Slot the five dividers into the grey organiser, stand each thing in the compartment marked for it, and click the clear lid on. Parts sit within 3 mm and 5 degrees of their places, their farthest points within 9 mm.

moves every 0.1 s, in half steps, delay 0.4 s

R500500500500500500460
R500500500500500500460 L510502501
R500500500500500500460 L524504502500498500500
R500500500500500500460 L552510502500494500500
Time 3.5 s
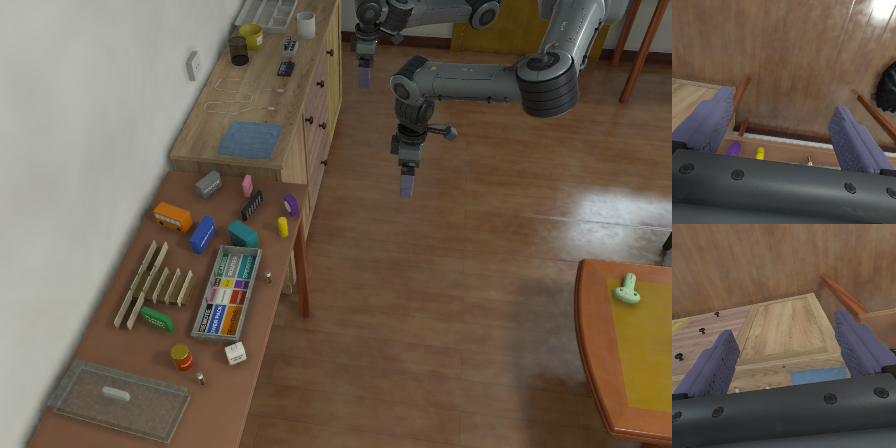C548 R518757622500600500482500402094e600721653 L539756511500600500482500402094e590657468

R500500500500500500460 L582516505500492500500
R500500500500500500462 L604520506500490500500
L612520508500490500500
L609518507500490500500
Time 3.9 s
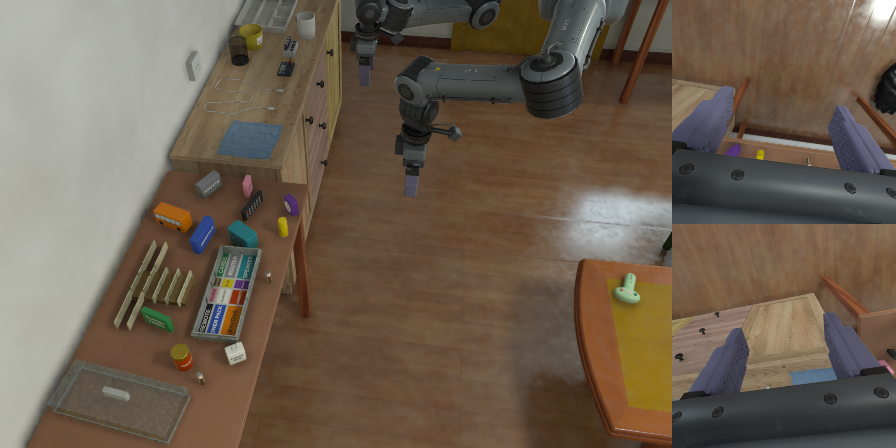C548 R518757622500600500482500402067e600721653 L543756512500600500483500401094e591657467

L605518508500490500500
L585514506500492500500
L558510503502494499500
R500500500 L529506502
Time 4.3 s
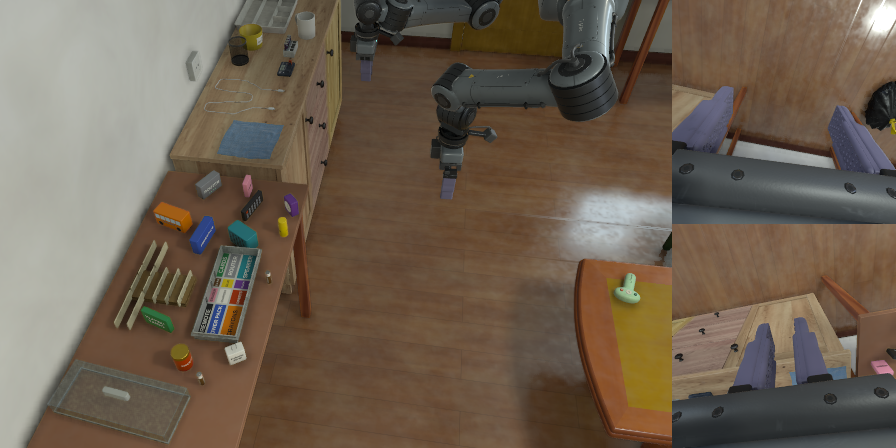C548 R518757622500600500482500402022e600721653 L565761513500600500491500400094e603655463

L510502501
hold
L500500500
hold
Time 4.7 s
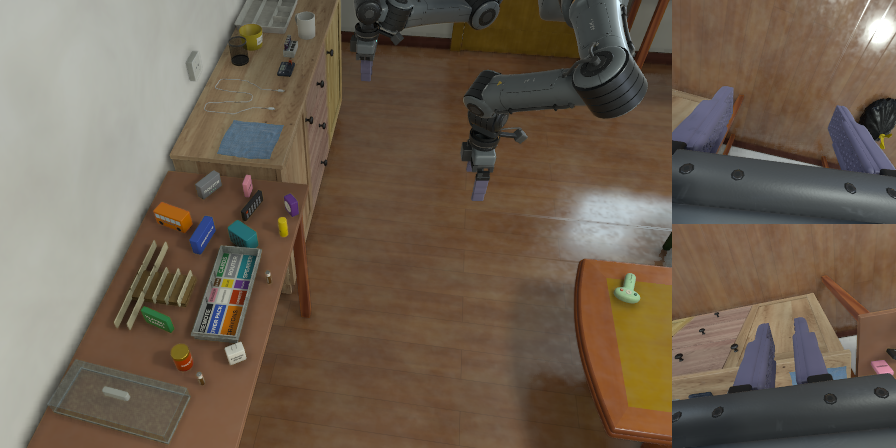C548 R518757622500600500482500402022e600721653 L582763514500600500497500400094e613652461

B500500501
B501499505
B503498510
B504497514
B505496518
B506495523
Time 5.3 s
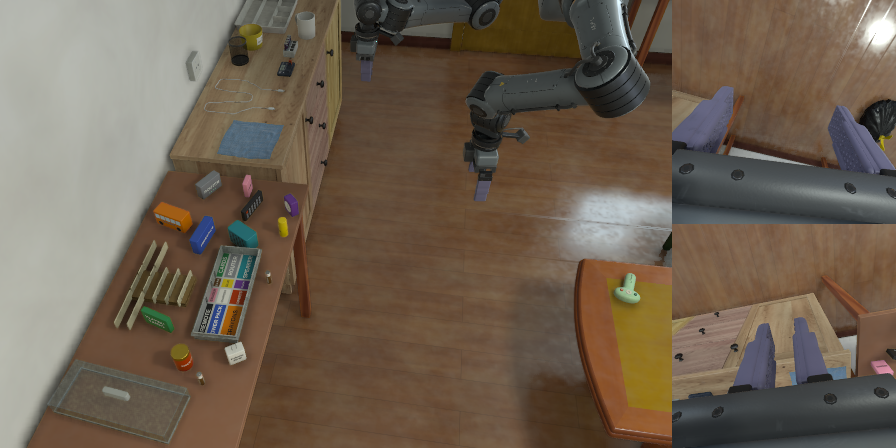C548 R518757622500600500482500402022e600721653 L582764514500600500497500400094e614652461

B508494528
B509493533
B510492537
B511492541
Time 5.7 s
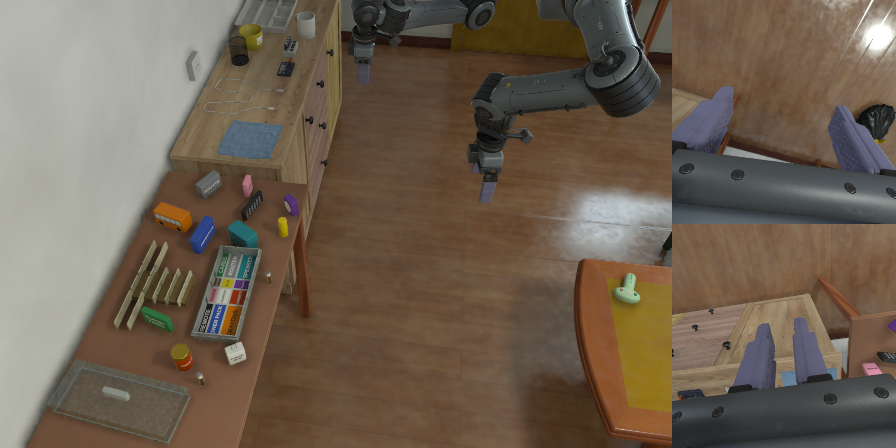C548 R516757617500600500487500401022e596721653 L585764513500600500502500400094e618652461

B513491545
B514490549
B514489552
B515489556
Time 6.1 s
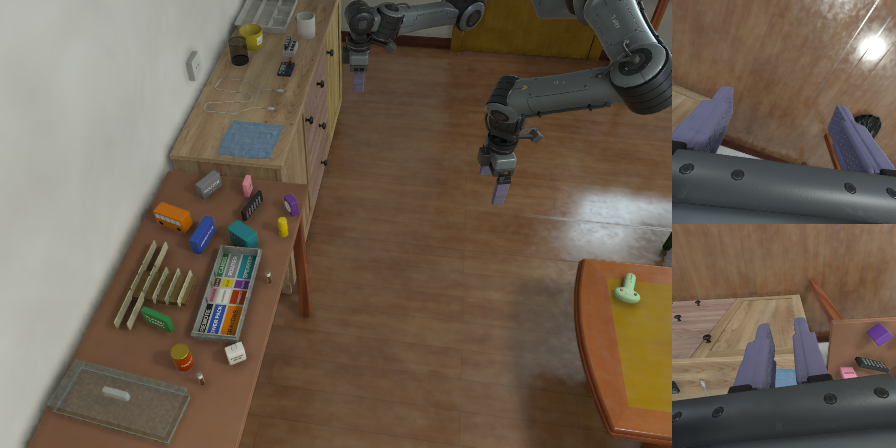C548 R511757607500600500498500400022e588721651 L592764511500600500512500401094e629652463

B517488560
B518488563
B518487565
B519486568
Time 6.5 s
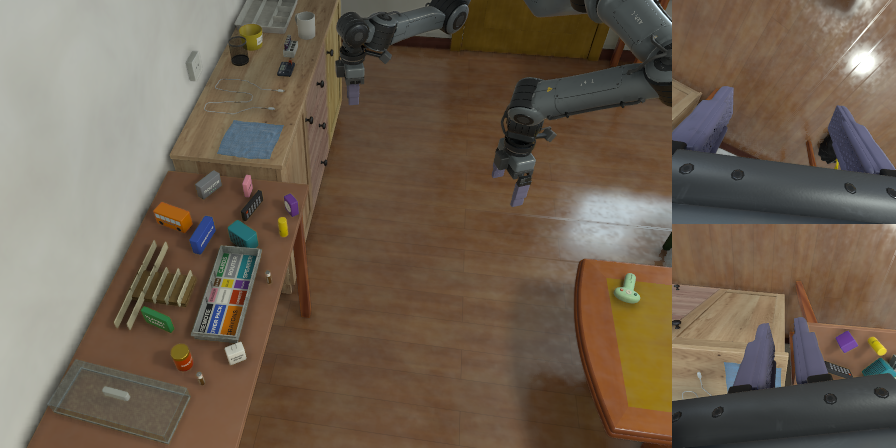C548 R507757592500600500513500401022e576721647 L601764509500600500527500404094e645652467

B520486572
B521486574
B522485576
B522484578
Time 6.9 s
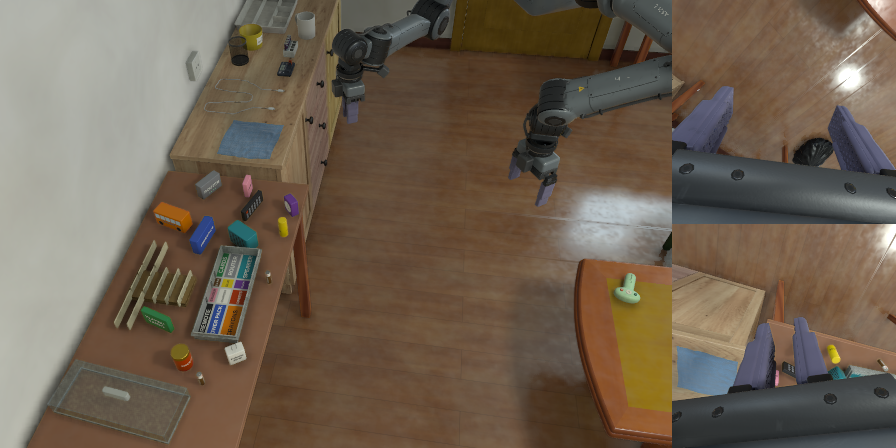C548 R505757571500600500533500405022e562721640 L614763508500600500546500411094e665652476

B522484580
B523485582
B524484583
B524484583
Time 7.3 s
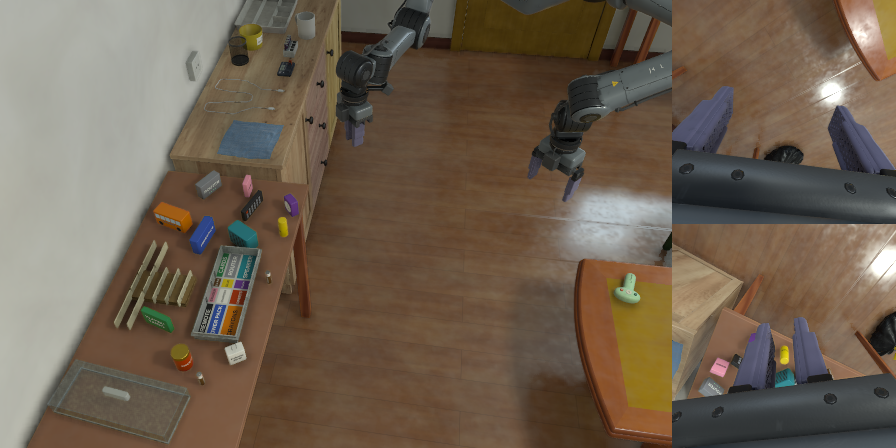C548 R508757547500600500554500416022e548721627 L628764511500600500565500424094e685652491

B524484584
B524484584
B524483585
B524483585
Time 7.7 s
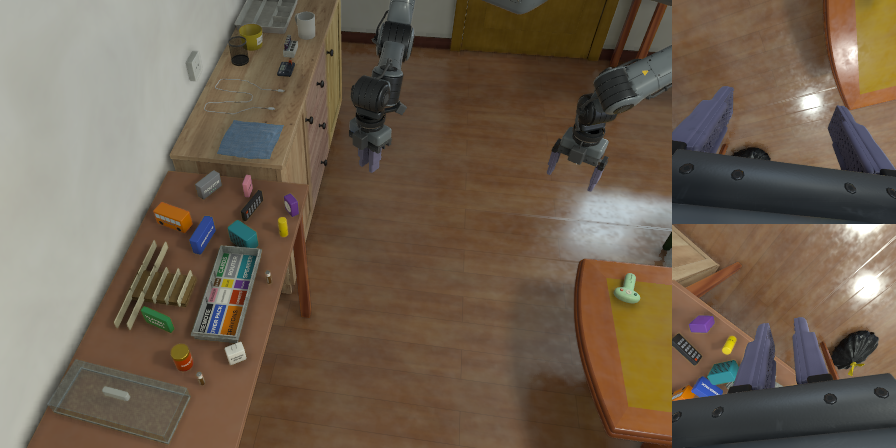C548 R517757522500600500573500432022e536721610 L643763518500600500582500443094e703652513

B524484584
B524484584
B523484583
B523484582
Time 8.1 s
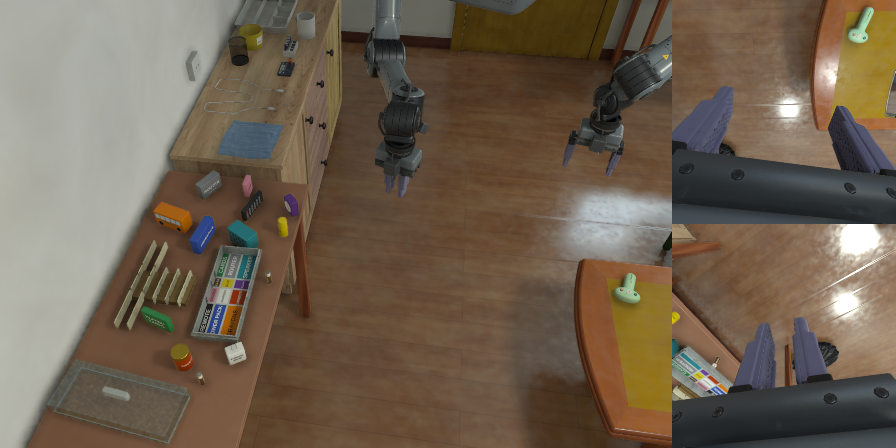C548 R533757500500600500589500453022e528721590 L656764529500600500594500467094e715652539

B523485580
B522485579
B522485577
B521485575
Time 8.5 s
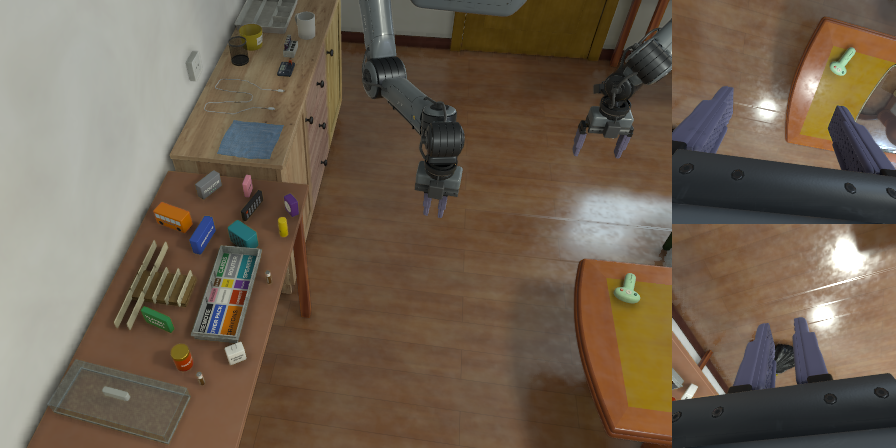C548 R554757483500600500598500478022e526721568 L665764543500600500600500492094e719652568

B520486573
B520486571
B519486568
B518487564
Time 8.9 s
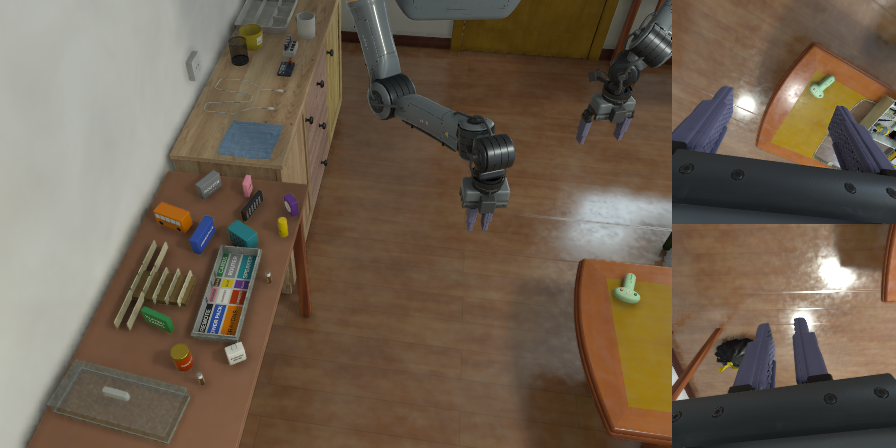C548 R577757472500600500600500502022e530721548 L670764557500600500599500516094e717652595

B517488561
B516489558
B515489555
B514490551
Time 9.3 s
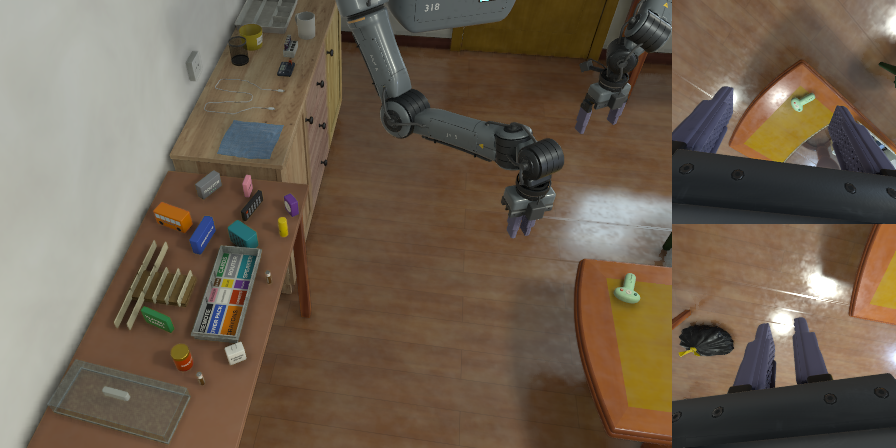C548 R599757468500600500597500524022e536721532 L672764571500600500593500537094e709652618

B513490547
B512491543
B511492539
B510493534
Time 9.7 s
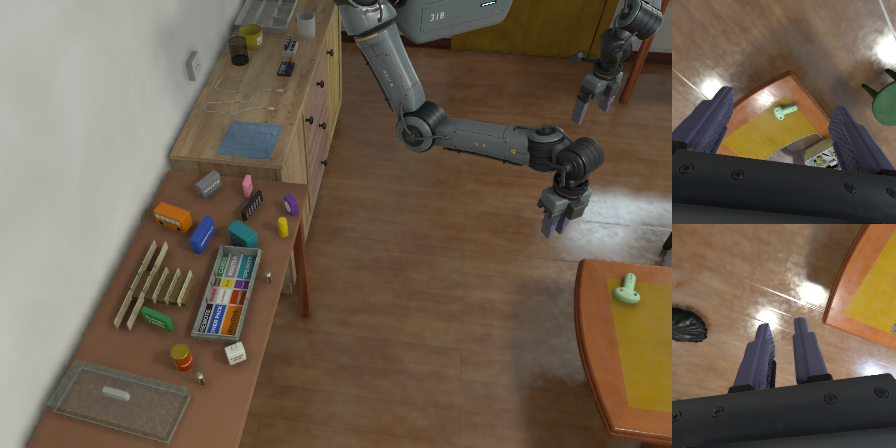C548 R618757468500600500591500541022e545721519 L671764582500600500585500553094e699652636

B508494530
B505496526
B502499521
B501500517
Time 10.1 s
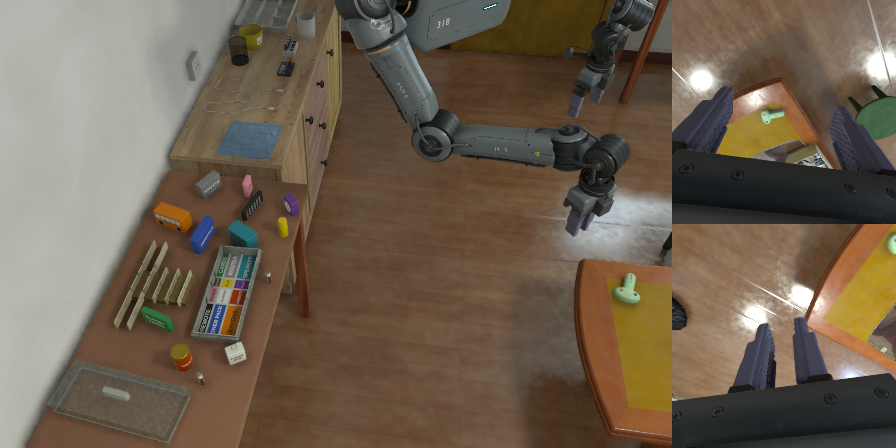C548 R631757470500600500585500552022e553721511 L669764590500600500577500564094e689652648

B500500512
B500500507
hold
hold
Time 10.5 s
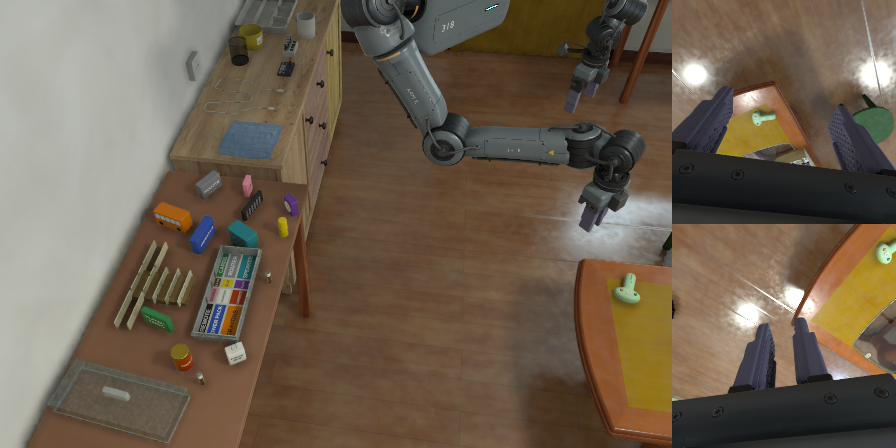C548 R639757473500600500581500558022e558721508 L668764596500600500572500569094e683652655

hold
hold
hold
hold
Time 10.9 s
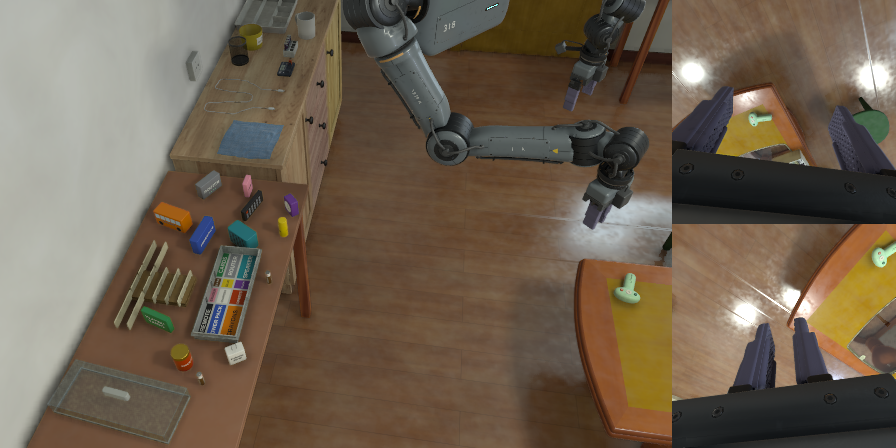C548 R641757475500600500580500560022e560721508 L668764598500600500571500571094e681652658

R501500495497500499500
R501500483494500497500
R503500473489500497500
R504500463484500496500
R506500452480500493500
R506498443476500491500
R508494435472500489500
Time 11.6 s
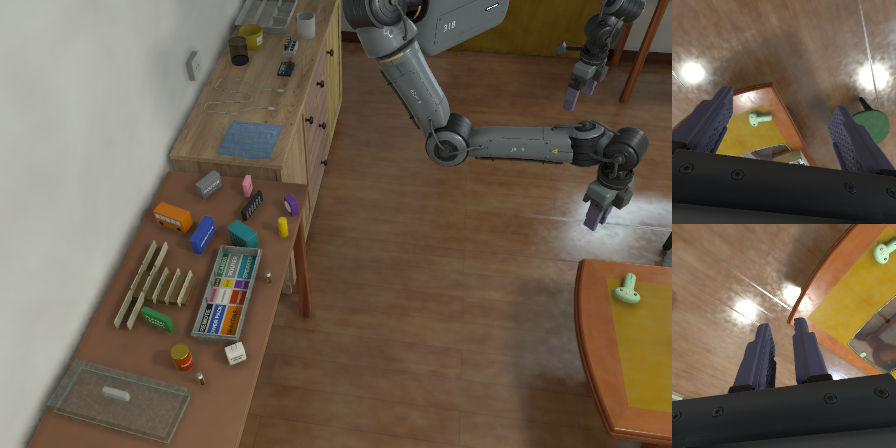C548 R641757473501600498580501560022e559721507 L668764598500600500571500571094e681652658

R511492428469498486500
R512488423468496484500
R512484423466492483500e464498459
R515480424465490481500e457496451
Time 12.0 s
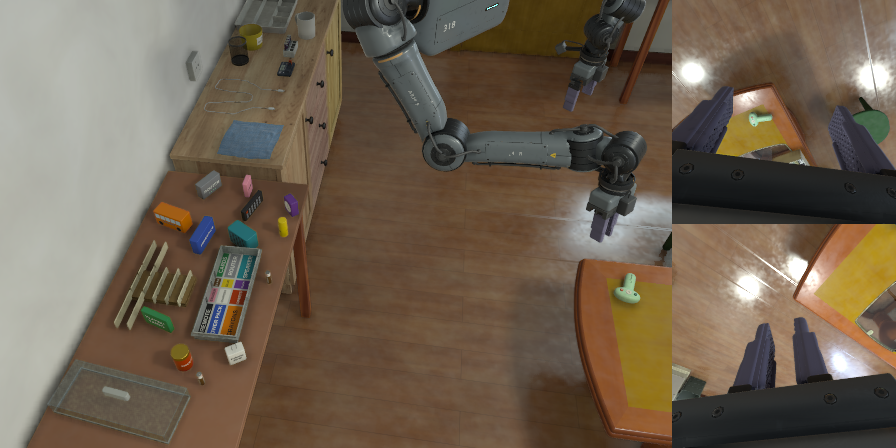C548 R642757463505598483580506559022e556721502 L668764598500600500571500571094e681652658

R516476425466488478500e456490449
R518474431468484477500e453488449
R516476437470478476500e449484449
R512478446474474476500e445480447
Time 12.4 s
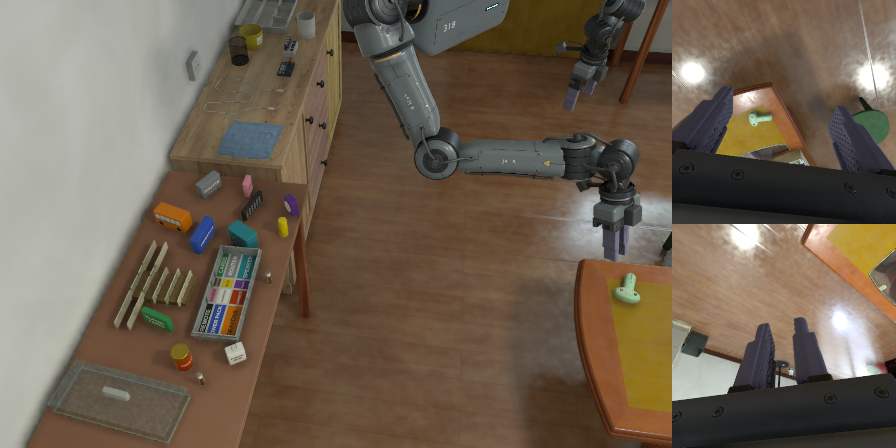C548 R645754446517590460579512560022e550720494 L668763598500600500571500571094e681652658

R508484458480472477500e442474446
R501492469486468480500e438472446
R491502485492466482500e434466448
R476512495498464485500e429462451
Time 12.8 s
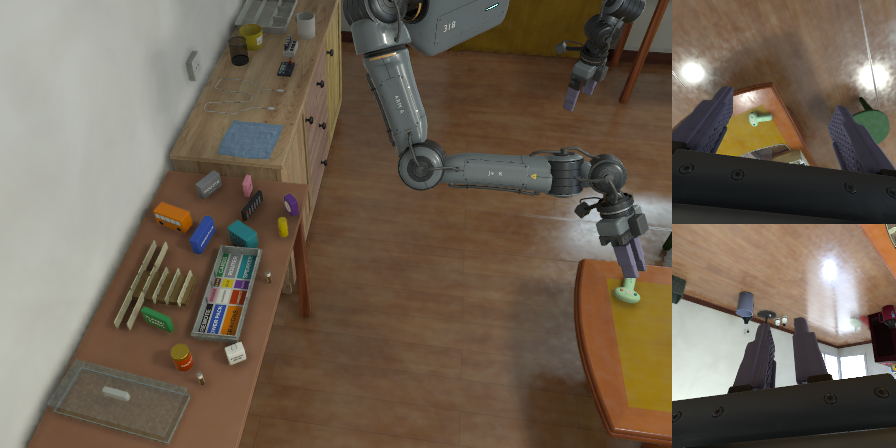C548 R648749430537573442574515566022e540717482 L668764598500600500571500571094e681652658

R461524505508462490500e426456453
R441534514518462494500e423450457
R420540522525464499500e419446462
R396548529534468506500e419444469
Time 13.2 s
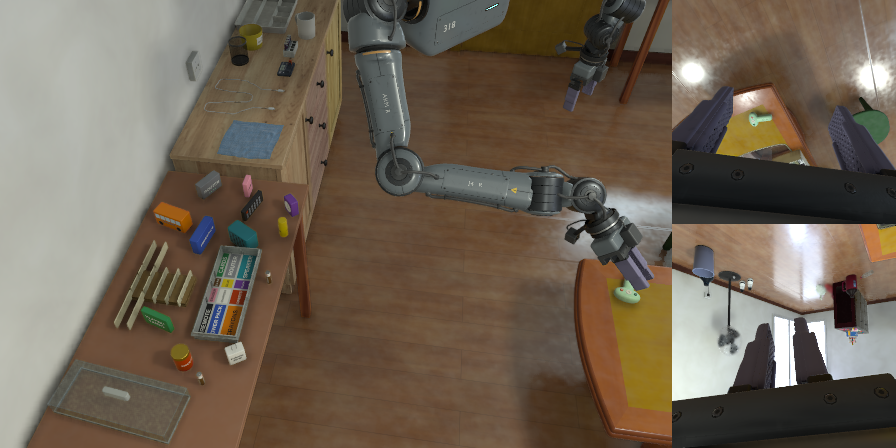C548 R649747424560558446559513580022e527711470 L668764598500600500571500571094e681652658

R373548533544472511500e417440474
R352544541551478516500e417436482
R335536547556484520500e417434489
R321522550563492523500e417432498
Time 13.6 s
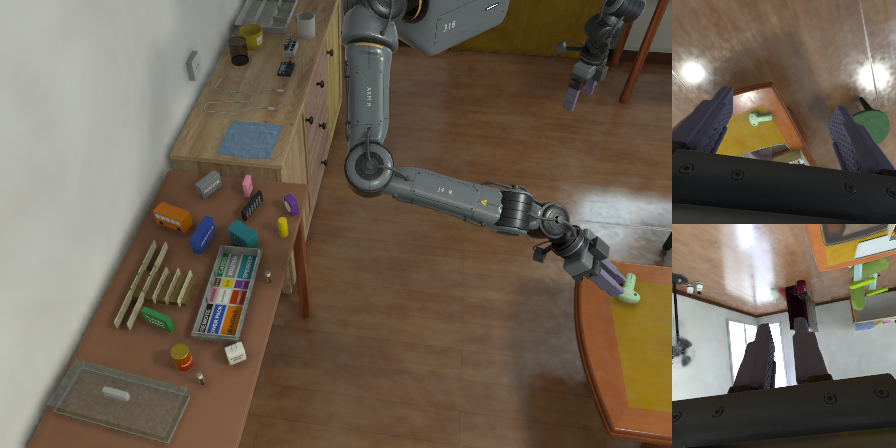C548 R636753426575559471535501594022e510700461 L668764598500600500571500571094e681652658

R311504554568500525500e417430505
R306488557572508527500e419432513
R299474556574516531500e418434526
R296464544571524530500e422438532
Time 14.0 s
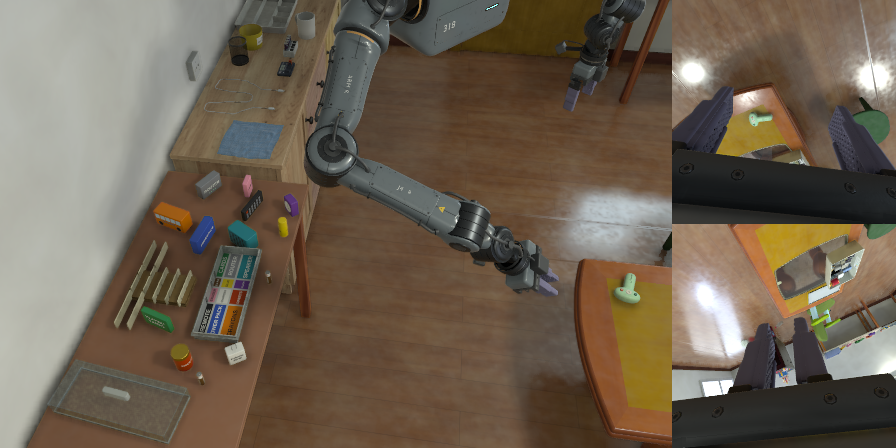C548 R604763435570571508522469593022e491686457 L668763598500600500571500571094e681652658

R292464521561532529500e426440539
R278474490547542528500e430444546
R256490461526548529500
R244506449503546528500
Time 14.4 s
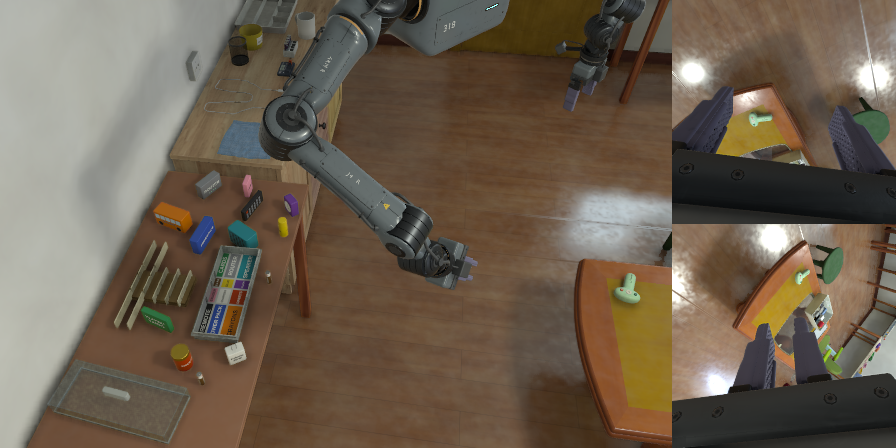C548 R561761448558570542537431563022e472671461 L668764598500600500571500571094e681652658

R247510454489540528500
R254504469482532529500e463472543
R261494488482526532500e468480540
R270482508482524532500e467480543
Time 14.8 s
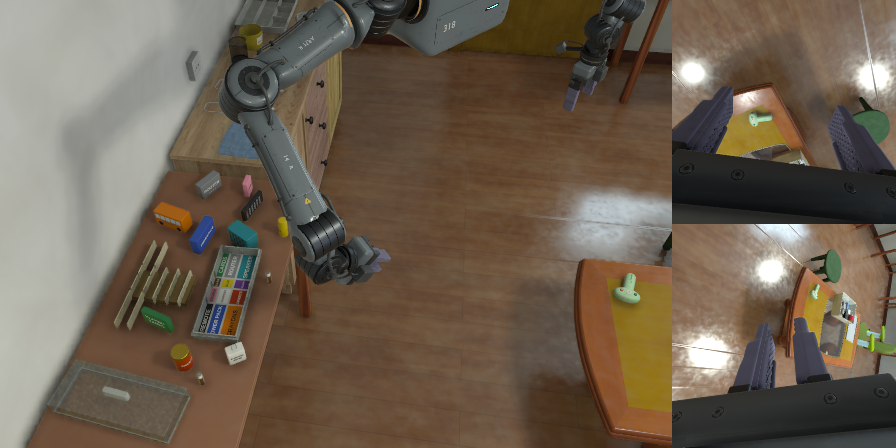C548 R512755447559565548565427521022e456659472 L668764598500600500571500571094e681652658

R279472527483522534500e470480548
R291462543484518532500e474482546
R305454555488516530500e479484538
R323448566491514531500e481484539
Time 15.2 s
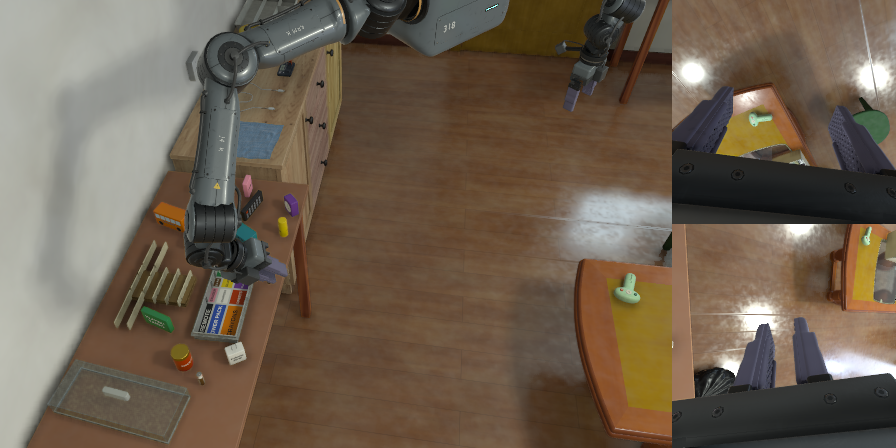C548 R458755441553581525582444507022e447652482 L668764598500600500571500571094e681652658

R342444570492512530500e483486538
R360444574495512526500e484488532
R379446574495512524500e487490533
R397448573497510523500e488494530
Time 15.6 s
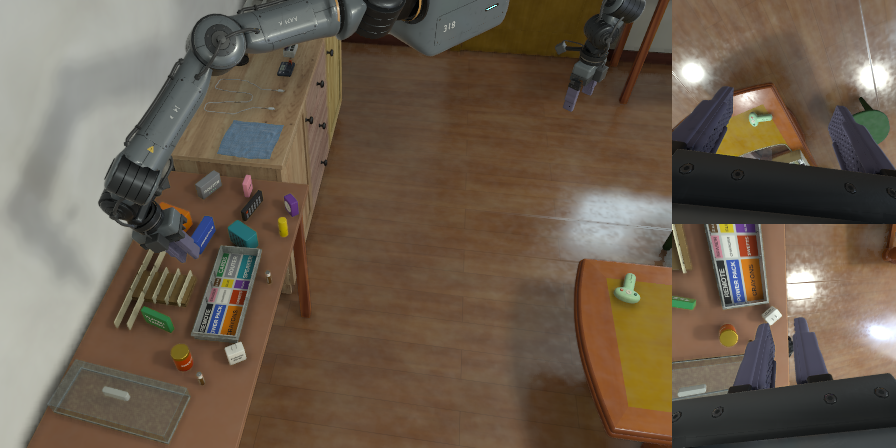C548 R412747450536593508593464498022e441648491 L668764598500600500571500571094e681652658

R412450568498508520500e490494527
R429456561500506516500e493492520
R443462552501506513500e494492517
R457468544500504512500e496496516
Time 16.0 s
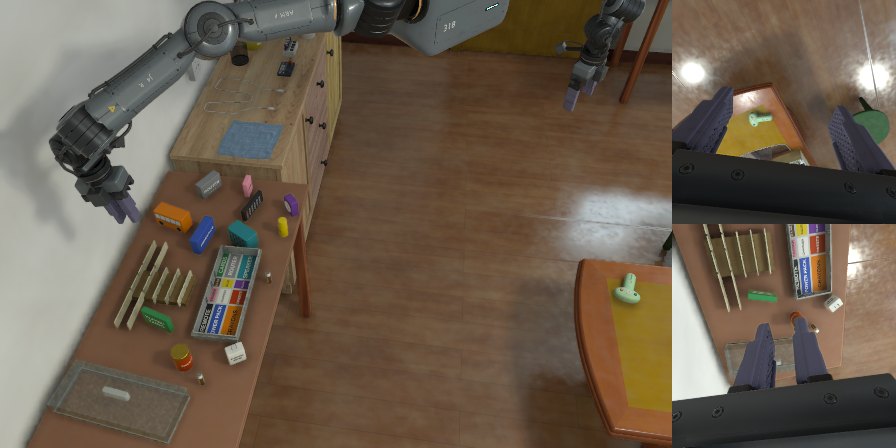C548 R381734467517598501598483490022e438645499 L668764598500600500571500571094e681652658

R467476534501502509500
R478484522500502504500
R491492512499502503500
R496498505
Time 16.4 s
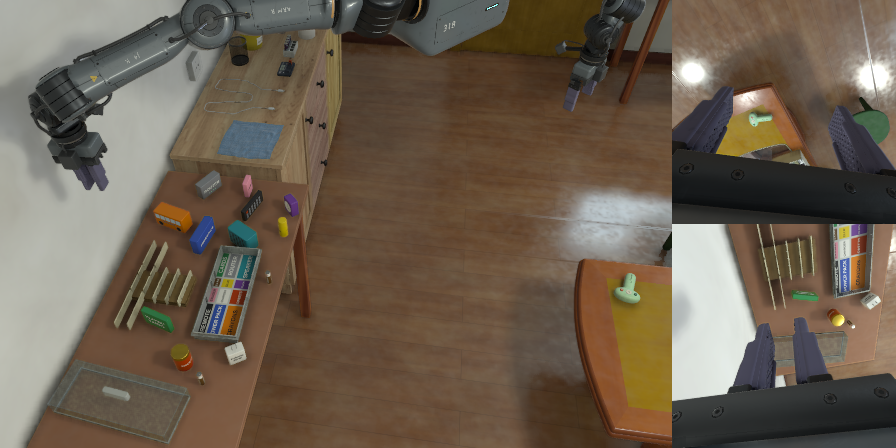C548 R365724481505600500599495484022e436644504 L668764598500600500571500571094e681652658

hold
hold
hold
R511498487
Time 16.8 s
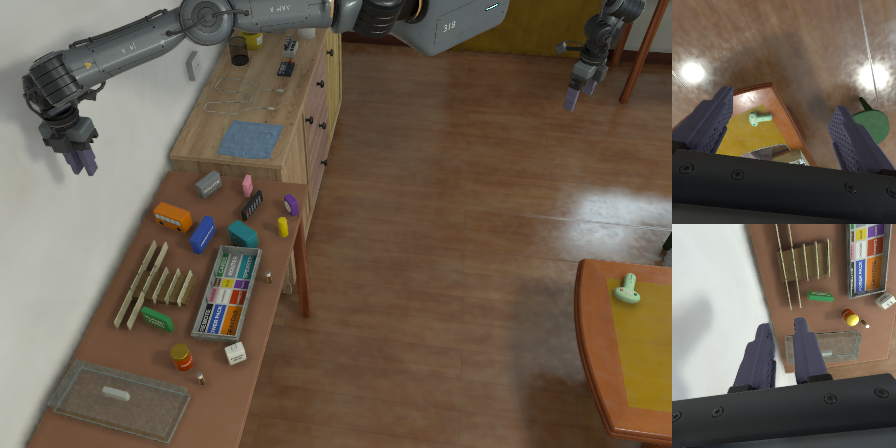C548 R360720486500600500598500483022e435643506 L668764598500600500571500571094e681652658

R522498471500498500500
R537500445502494499500e504476495
R551504426502492499500e504462502
R551518426500490500500
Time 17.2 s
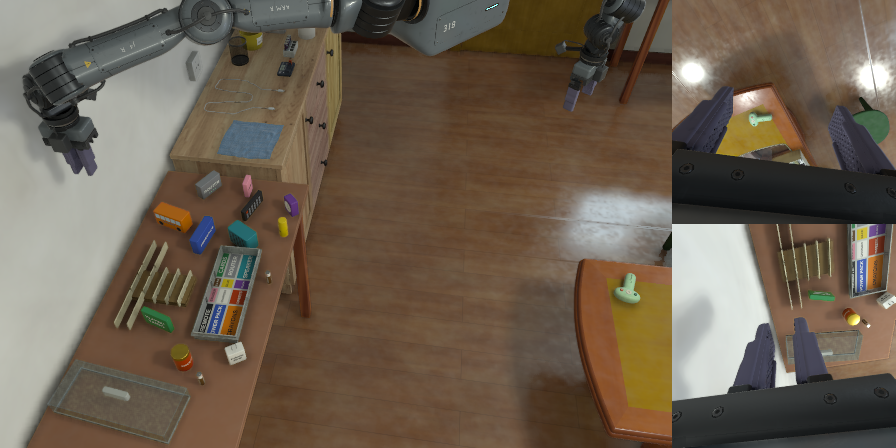C548 R359720486500600500598500483022e435643506 L668764598500600500571500571094e681652658

R538532443500492500500
R524534465
R509526488
R500514500
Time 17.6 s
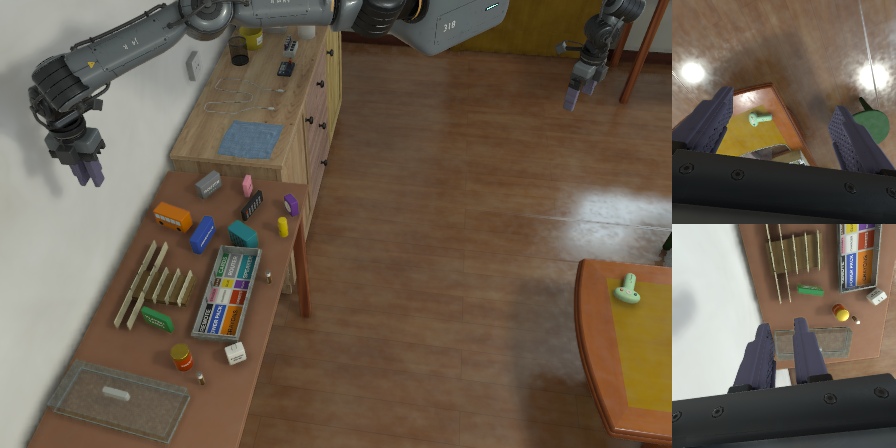C548 R367721475500600500599500486022e436638506 L668764598500600500571500571094e681652658

hold
hold
hold
B499500499
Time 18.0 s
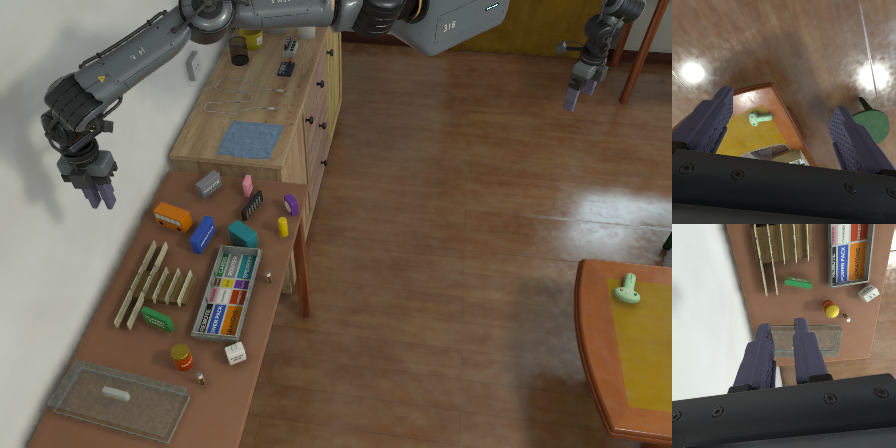C548 R373727467500600501599500490022e436640504 L668764598500600500571500571094e681652658

B495498490
B490495478
B487494471
B490495478
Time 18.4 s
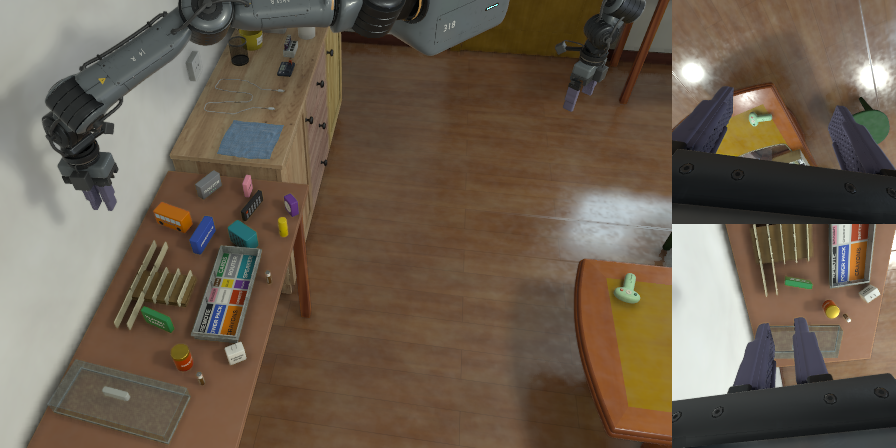C548 R373728467500600501599500490022e436640504 L668764598500600500571500571094e681652658

hold
R502502496500498500500
hold
hold
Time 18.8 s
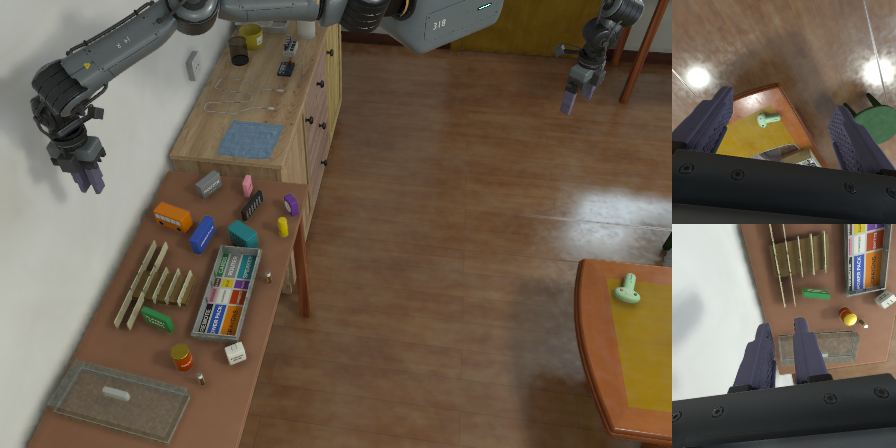C548 R361727482500600501599500483022e429640513 L664764593500600500575500566094e682652653

hold
hold
R500504500 L500504500
R500510500e500510500 L500510500e500510500
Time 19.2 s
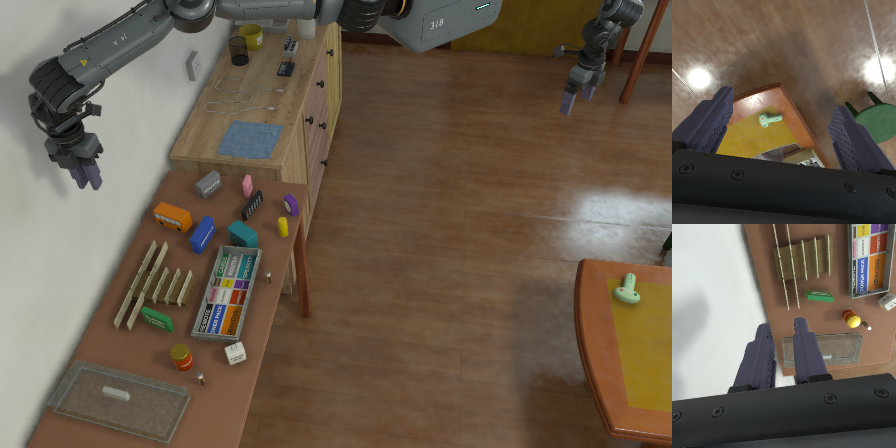C548 R361728483500600501599500483022e427640516 L664764592500600500576500565094e682652651

R500518500e500520500 L500518500e498520501
R500526500e500528500 L500526500e498528501
R500532500e500534500 L500532500e500534500
R500540500e500540500 L500540500e500540500
R500546500e500544500 L498546501e502544499
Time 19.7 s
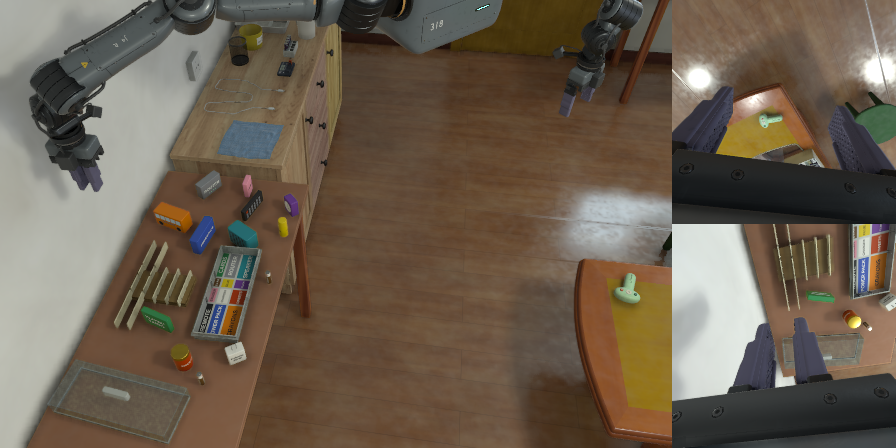C548 R361729483500600501599500483022e427641516 L665765592500600500576500565094e682653651

R500552500e500548500 L500552500e502546496
R500552500e500548500 L502552499e502546496
R500548500e500546500 L500548500e502546499
R500546500e500546500 L500546500e500546500
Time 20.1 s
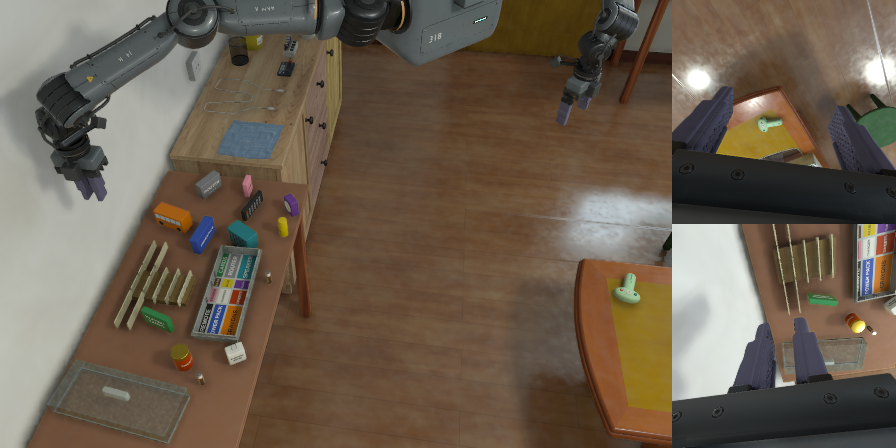C548 R361738483500600501599500483022e427649516 L664774593500600500576500565094e682660651

R500544500e500544500 L500544500e498544501
R500538500e500540500 L500538500e498540501
R500538500e500540500 L500538500e500538500
R500540500e500540500 L500538500e500540500
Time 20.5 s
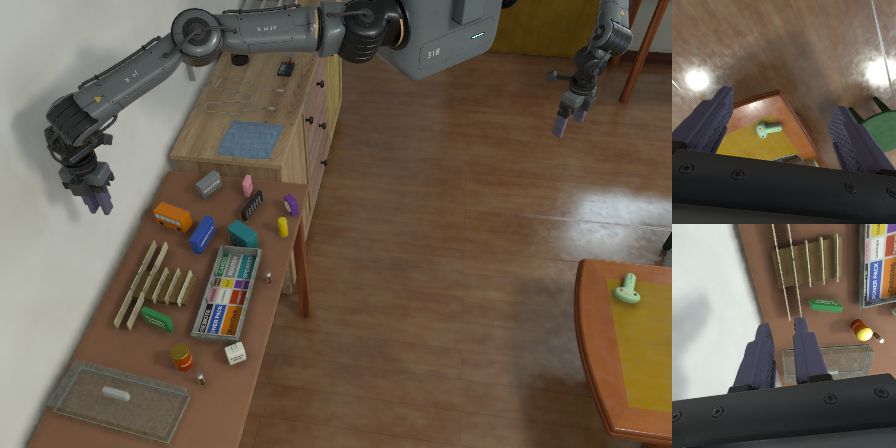C548 R361749483500600501599500483022e427659516 L664785592500600500576500565094e683671651

R500542500e500540500 L500540500e500542500
R500544500e500542500 L498544501e500544500
R500540500e500542500 L500542500e498542501
R500538500e500540500 L500538500e500540500
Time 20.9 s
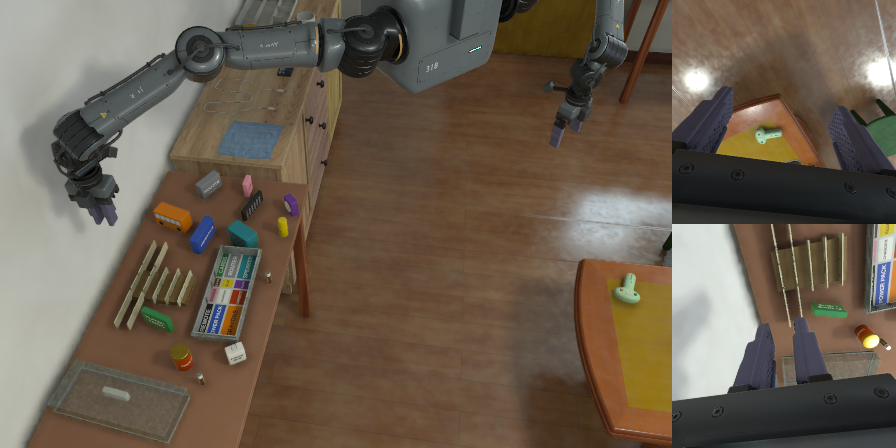C548 R361758483500600501599500483022e427669516 L665794592500600500576500565094e683680651

R500540500e500540500 L500540500e500540500
R500540500e500540500 L500540500e500542500
R500542500e500542500 L502540499e500542500
R500544500e500544500 L498544501e500544500
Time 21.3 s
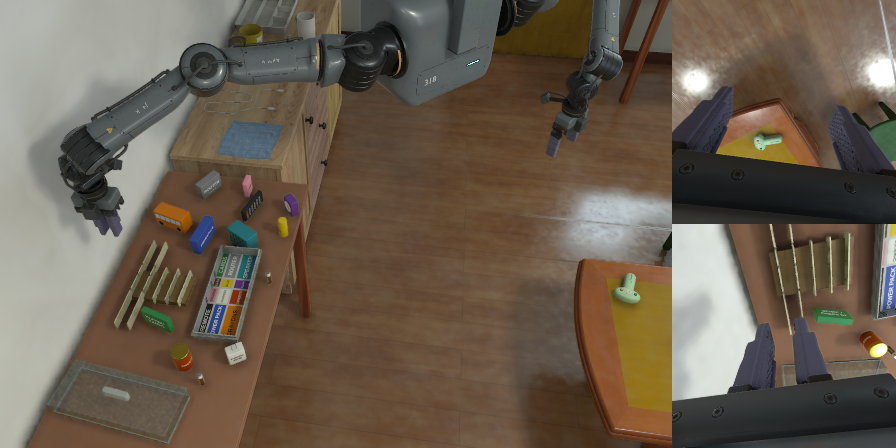C548 R361767483500600501599500483022e427678516 L665803592500600500576500565094e683689651

R500546500e500546500 L498546501e500546500
R500544500e500544500 L500544500e500544500
R500542500e500542500 L502542499e500542500
R500542500e500542500 L500542500e500542500
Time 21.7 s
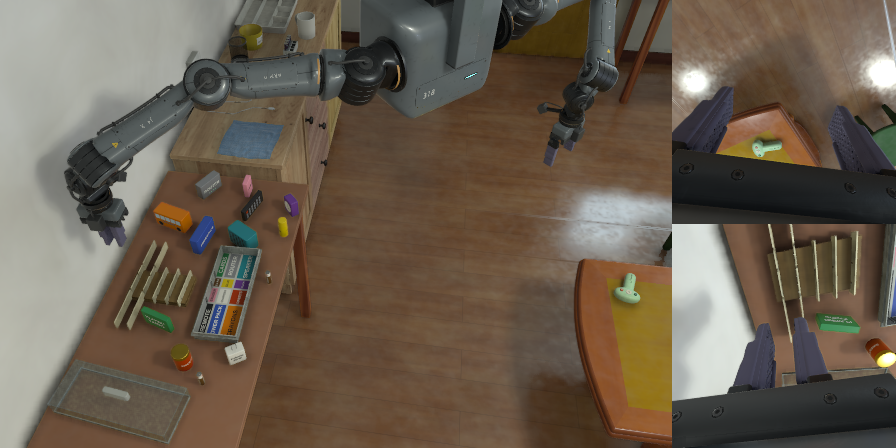C548 R361777483500600501599500483022e427687516 L665812592500600500576500565094e683699651

R500542500e500542500 L500544500e500542500
R500538500e500540500 L500540500e500540500
R500538500e500538500 L500536500e500538500
R500540500e500540500 L500540500e500540500
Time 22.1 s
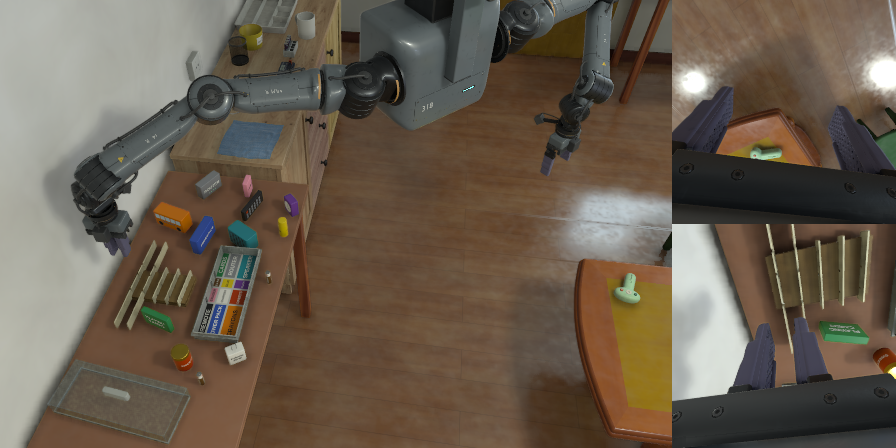C548 R361787483500600501599500483022e427697516 L665822592500600500576500565094e683708651

R500540500e500540500 L500542500e500542500
R500538500e500540500 L500538500e498540501
R500534500e500536500 L500532500e498538504
R500528500e501532502 L500526500e496534505
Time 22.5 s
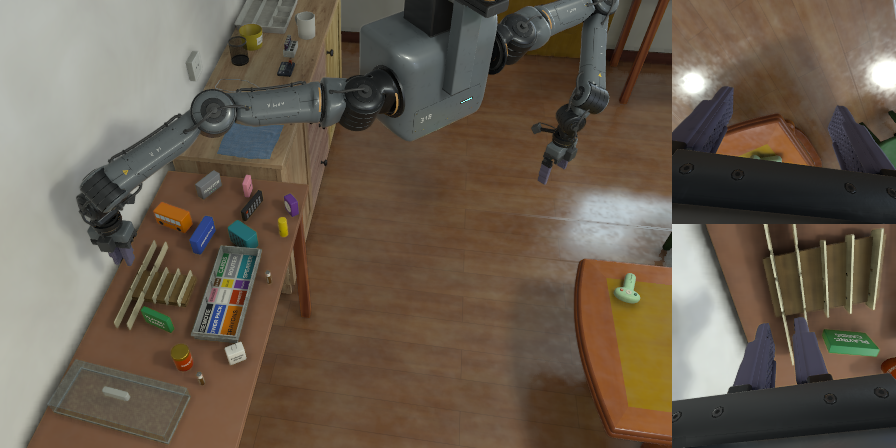C548 R361796483500600501599500483022e427706516 L664831592500600500576500565094e683717651

R500518500e500522500 L500520500e499526503
R500510500e500510500 L498512501
Re498504501
L500502500
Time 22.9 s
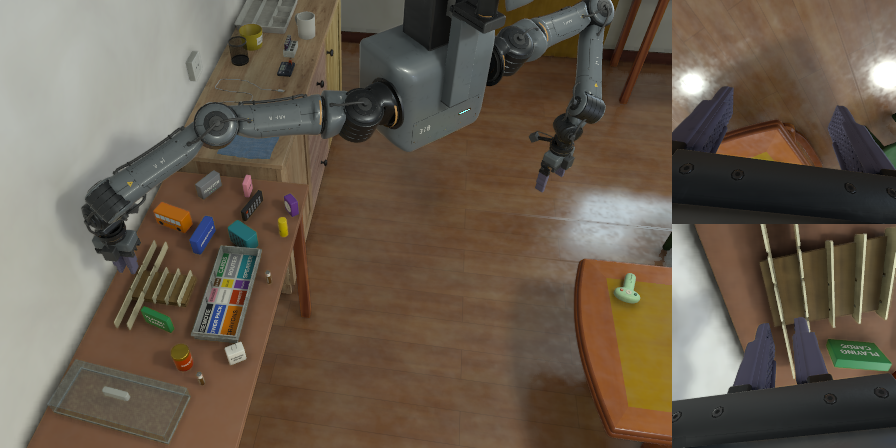C548 R361804483500600500599500483022e427715516 L665839592500600500576500565094e682726651

hold
hold
R499506503
R496516505
